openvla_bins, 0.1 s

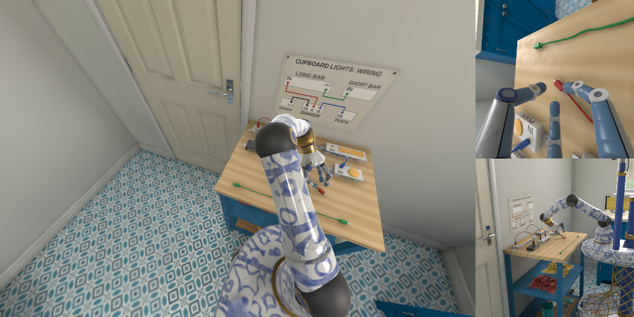R 358 103 683, 41 89 19, -39 -2 92, 32, tips 0 -24 146, 21 12 147, -21 12 147. Base. Camera 661, 0 -60 -80

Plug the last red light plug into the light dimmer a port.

130 133 128 129 127 127 42 128 128 128 128 128 128 128 128 128 128 128 128
